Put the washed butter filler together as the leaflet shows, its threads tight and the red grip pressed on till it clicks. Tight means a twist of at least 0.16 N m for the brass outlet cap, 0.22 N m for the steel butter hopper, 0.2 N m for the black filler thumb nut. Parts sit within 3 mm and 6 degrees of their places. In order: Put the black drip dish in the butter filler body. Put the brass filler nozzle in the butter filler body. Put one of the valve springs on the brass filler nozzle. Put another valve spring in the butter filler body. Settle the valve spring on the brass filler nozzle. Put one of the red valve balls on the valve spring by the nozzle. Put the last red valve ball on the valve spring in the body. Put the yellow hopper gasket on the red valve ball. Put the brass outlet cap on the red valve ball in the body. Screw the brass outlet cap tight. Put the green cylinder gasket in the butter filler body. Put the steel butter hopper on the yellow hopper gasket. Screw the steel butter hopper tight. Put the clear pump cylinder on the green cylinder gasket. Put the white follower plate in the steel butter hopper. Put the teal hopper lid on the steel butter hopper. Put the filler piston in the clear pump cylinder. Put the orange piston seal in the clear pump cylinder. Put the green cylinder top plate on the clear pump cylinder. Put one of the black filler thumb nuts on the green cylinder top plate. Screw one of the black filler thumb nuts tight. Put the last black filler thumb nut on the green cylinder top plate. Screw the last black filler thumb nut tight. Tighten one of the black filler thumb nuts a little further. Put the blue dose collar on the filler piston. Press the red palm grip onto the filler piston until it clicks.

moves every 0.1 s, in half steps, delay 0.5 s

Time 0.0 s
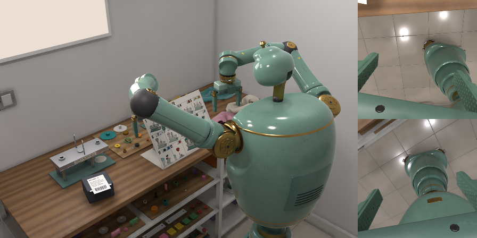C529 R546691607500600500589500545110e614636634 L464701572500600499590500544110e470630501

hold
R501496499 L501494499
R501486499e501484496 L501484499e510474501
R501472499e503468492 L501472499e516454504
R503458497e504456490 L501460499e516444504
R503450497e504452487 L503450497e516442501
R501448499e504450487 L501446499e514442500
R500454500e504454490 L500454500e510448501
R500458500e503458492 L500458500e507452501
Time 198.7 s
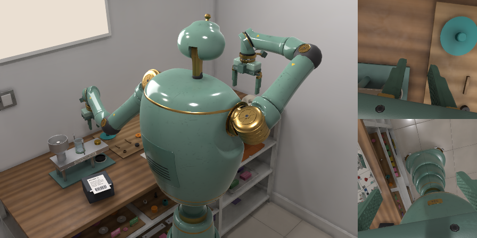C529 R566667606500600500568500427110e606611545 L377755679488598514582501557032e418707608

L512524530
L506512515503500501500
hold
hold
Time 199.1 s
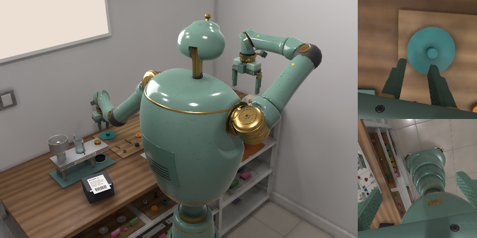C529 R566668606500600500568500427110e606611545 L384768696489598515584502554032e423705624

hold
hold
L499512498
L499524498
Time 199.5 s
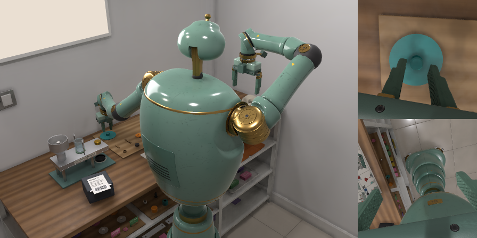C529 R566668606500600500568500427110e606611545 L386772700489598515584501554032e424703629

L500528500
L500524500
L500518500
L500512500
hold
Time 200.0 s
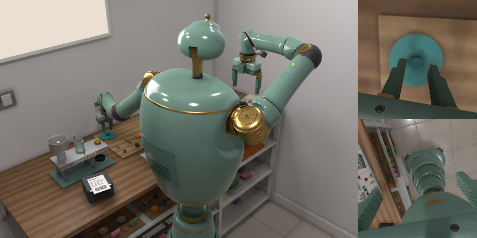C529 R566668606500600500568500427110e606611545 L386773700489598515584501554032e425703629

hold
L499500498
hold
L499500498500500500481
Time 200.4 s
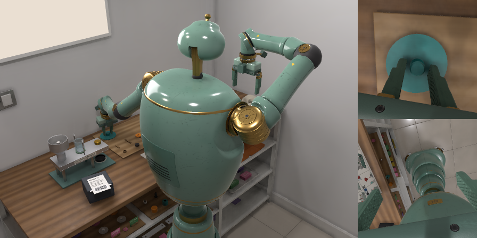C529 R566668606500600500568500427110e606611545 L386778700489598515584501554032e426703632

L500498500
hold
hold
L501496497
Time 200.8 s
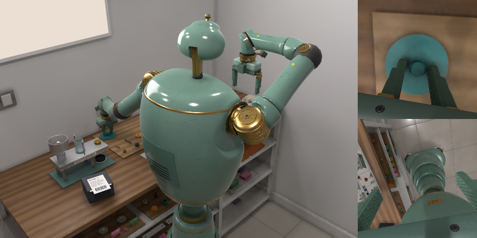C529 R566668606500600500568500427110e606611545 L385779700489598516584501554032e426703632

L498482492
L493464483500498500504
L485446465
L479430448500498500500
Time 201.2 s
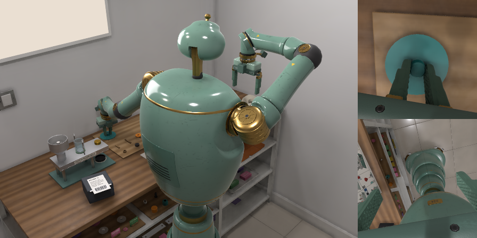C529 R566668606500600500568500427110e606611545 L385779700489598515584501554020e426703632

L473416433500496500500
L470408423499494498500
L467406418497494499500
L467404418497494499500
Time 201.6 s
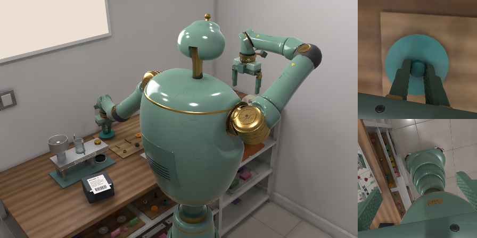C529 R566668606500600500568500427110e606611545 L385774698488598516584501554021e425704628

L466406416497494499500
L464408413497494499500e476484447
L462414409
L459422404499496498500
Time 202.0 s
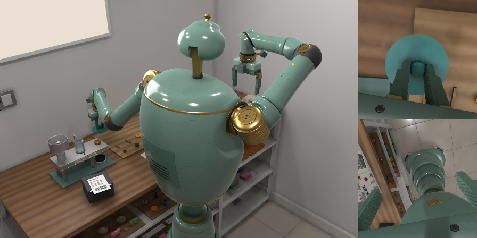C529 R566668606500600500568500427110e606611546 L379755683488598516582501557021e419707612

L457436396499494498500
L454448390499494498500e485472426
L452462385500494500500e496480429
L451474381500494500500e503486430
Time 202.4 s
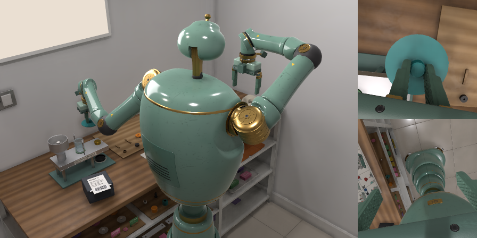C529 R566668606500600500568500427110e606611546 L371733663487598514579502561021e413704596

L451486381498494501500e508492439
L453494384497494499500e512496450
L459500399
L468506420500496500500
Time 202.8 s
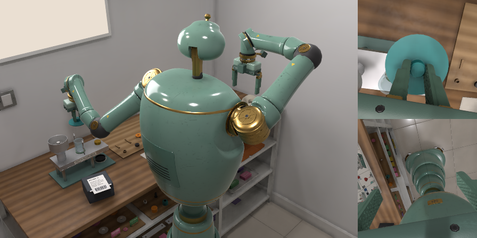C529 R566667606500600500568500427110e606611546 L362722640487598514577501564021e410698580

L478512446
L487516468
L495512487
hold
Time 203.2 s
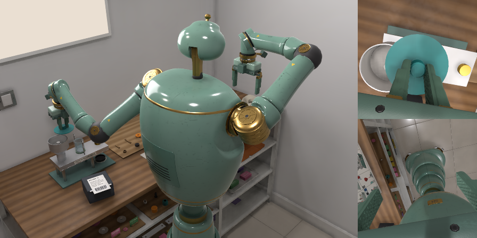C529 R566667606500600500568500427110e606611545 L352719616487598513575501567021e412697569

hold
hold
L500500500
L500504500
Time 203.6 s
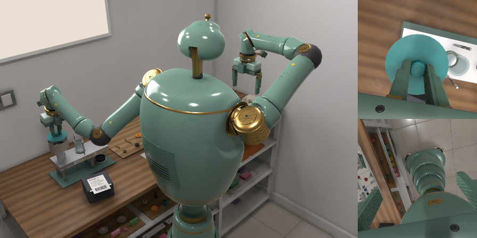C529 R566668606500600500568500427110e606611545 L349722608486598513574501568021e413698567

L501508502
L500510500
L500512500e506514511
L500512500
L500508500
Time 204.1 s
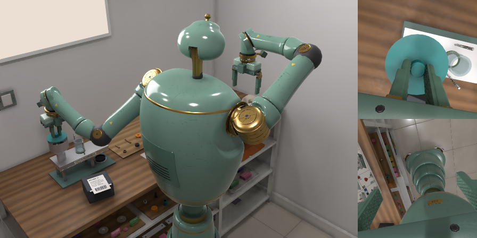C529 R566667606500600500568500427110e606611545 L349722608486598513574502568021e414698567

L500504500
hold
hold
hold
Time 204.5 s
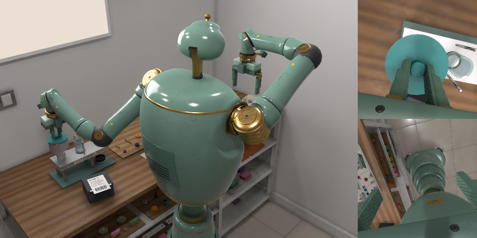C529 R566668606500600500568500427110e606611545 L349725608486598513574501568021e414700568

L500502500500500500510
L500502500500500500508
hold
hold
L500488500
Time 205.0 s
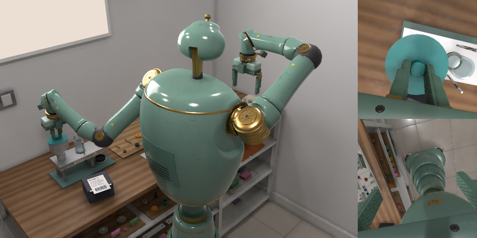C529 R566668606500600500568500427110e606611545 L349726608486598513574502568021e415701569

L500472500
L507464505500502500500
L520470516500506500500
L538480532500508500500e500494491
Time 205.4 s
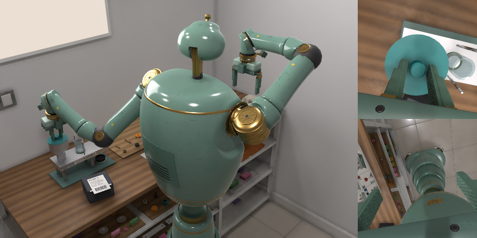C529 R566668606500600500568500427110e606611545 L349726608486598513574501568029e415701569

L556488549499510498500e503500494
L576494566499512498500e502498495
L589496577499516498500e499496498
L595498583499518498500e493494508
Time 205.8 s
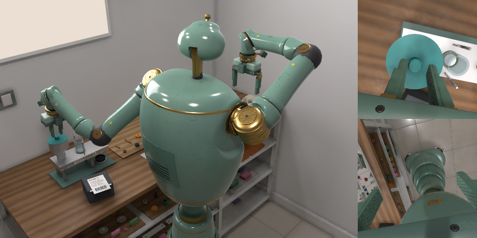C529 R565667606500600500568500427110e606611545 L351720610486598513575502566029e413697566

L599500585498518496500e486492517
L599500587498518496500e481490528
L599500587499516498500e478490539
L599498587501516497500e475486550
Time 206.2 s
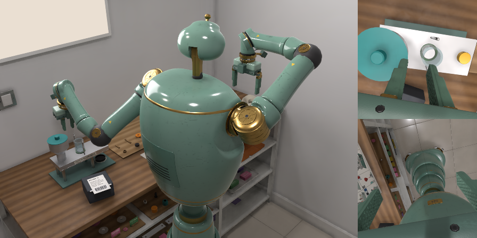C529 R566667606500600500568500427110e606611545 L363719621487598513579502561029e414697565

L599500587501518497500e474486562
L599498587499518498500e475486572
L599498587499518498500e479484587
L599498587499518498500e484484593
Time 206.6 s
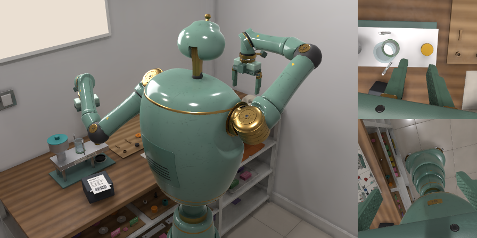C529 R566668606500600500568500427110e606611546 L386719641490599513587503549029e410695571

L599500587499518498500e491484601
L599498587499518498500e499484607
L599498587501518497500e510484611
L598500588501518497500e519482610
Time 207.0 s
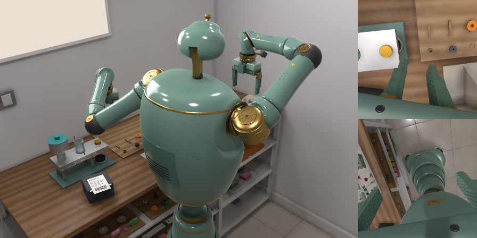C529 R566667606500600500568500427110e606611545 L407719659492599513593502538029e405692586

L598504588499516498500e528482610
L599510585499516498500
L599520585502518499500
L596530585502518499500
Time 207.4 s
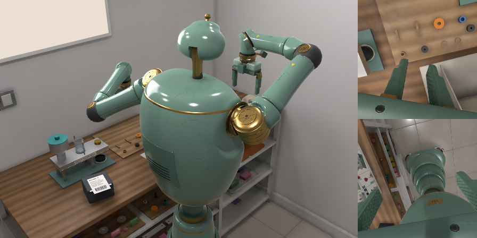C529 R566668606500600500568500427110e606611545 L428720678495599512597502525029e404688608

L595538583501518497500e555466593
L583542573501516497500e555464581
L565540561502514499500e550468564
L550536550504510498500e548490547
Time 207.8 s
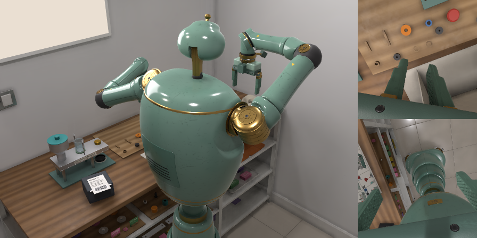C529 R566668606500600500568500427110e606611545 L446722694496599511599502515029e408684626

L548540551504510498500e561538533
L559552559501514497500e590578528
L571560564501516497500e614580529
L571556560502514499500
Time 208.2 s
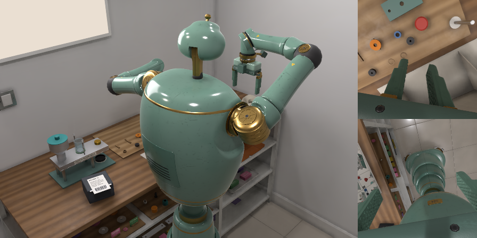C529 R566668606500600500568500427110e606611545 L464732709498600510600502503029e419676645

L558546548503512501500
L540532533
L526520522503504501500
L511508512
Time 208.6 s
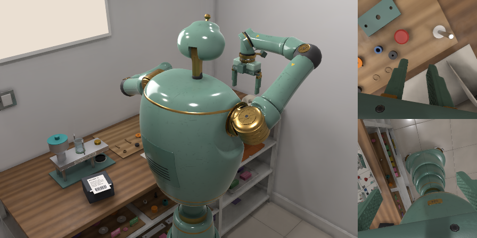C529 R565667606501600500568500427110e606611546 L477744722500600509600501492029e440686656

L503502505
hold
hold
hold
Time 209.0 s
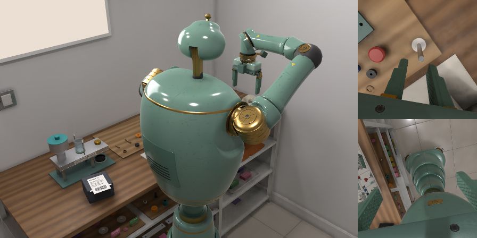C529 R566668606500600500568500427110e606611545 L486751730500600509599501487029e455690659

L500502500500500500493
L500520500
L500538500502500499500
L500548500
L500546500
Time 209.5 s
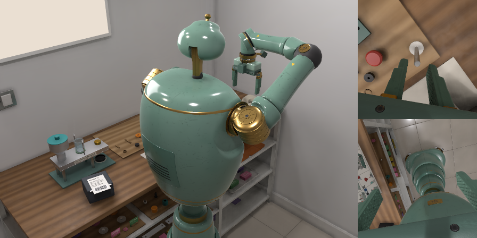C529 R566668606500600500568500427110e606611545 L487752731500600510599502486029e458690660

L500536500
L500524500
L500510500
L499502498
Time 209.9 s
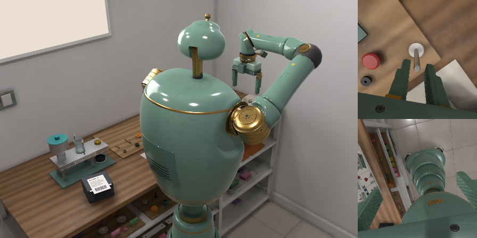C529 R566668606500600500568500427110e606611545 L487759731500600510599501486022e460692659

hold
hold
L500500500500500500485
hold
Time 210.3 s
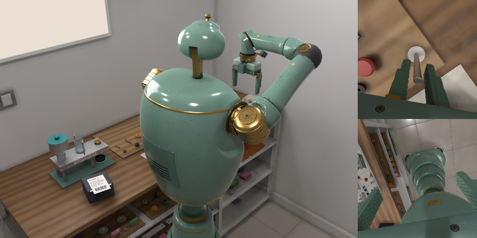C529 R566668606500600500568500427110e606611545 L487765731500599510599501486022e463693659

hold
hold
L499496498500500500497
L494484494
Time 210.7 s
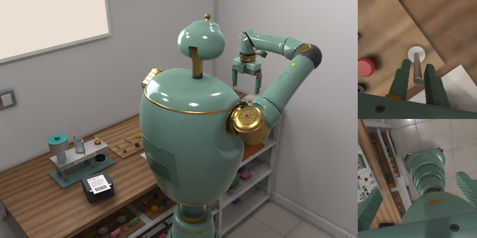C529 R566668606500600500568500427110e606611545 L487765731500599510599501486017e463693659

L484470488500498500500
L467464472
L447464456500498500500
L427462437499496498500
L414460426499496498500
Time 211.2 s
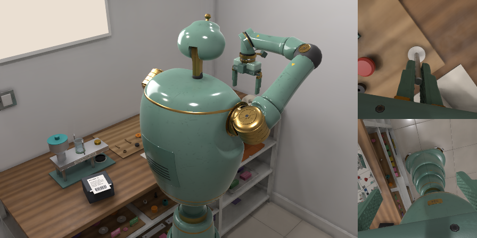C529 R566668606500600500568500427110e606611545 L487763731500599510599502486009e461693659

L417460427497496499500
L430466433e408450456
L435468435497498499500e430498438
L423466430e435522417
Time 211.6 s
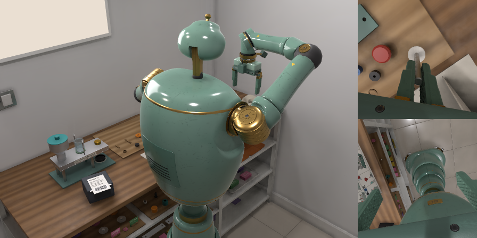C529 R566668606500600500568500427110e606611546 L476756722500599511599501488009e441691653

L409460424498496501500e436520407
L404458420498494501500e442514402
L403458418498494501500e450510400
L404458420499496503500
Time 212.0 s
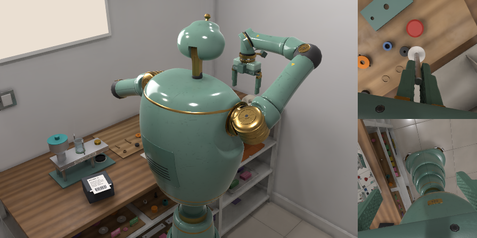C529 R566668606500600500568500427110e606611545 L461748707501599510600500490009e420683643

L406458419499496503500e472512402
L406458419498496501500e484520399
L405458417498494501500e494522405
L403460418e494508410
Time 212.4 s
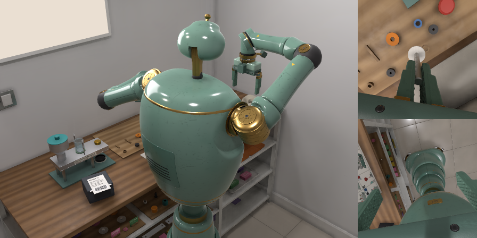C529 R565667606500600500568500427110e606611545 L442739691501599511600500494009e408687621

L405460417498496501500e500506416
L405460417498496501500e503500421
L404466415498496501500e502490424
L401472415498496501500e504488427
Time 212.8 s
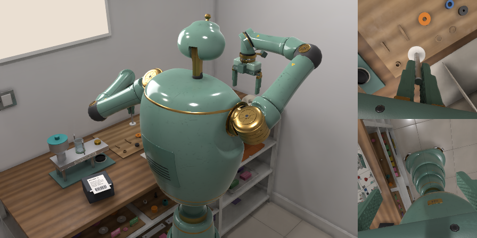C529 R566668606500600500568500427110e606611546 L423730674500599511600500497009e404691600

L401480413498494501500e509492433
L401488413498494501500e514498442
L401494415e514500454
L409498420500496500500e513504466
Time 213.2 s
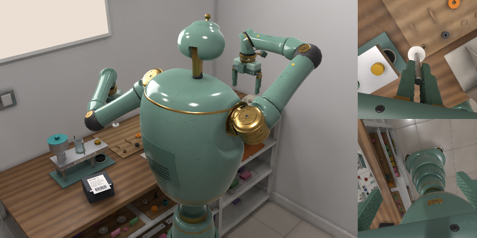C529 R566667606500600500568500427110e606611545 L406722659500599511600501499009e404691587

L417500427e511502474
L434498440498496501500e507500483
L452498458
L476508477
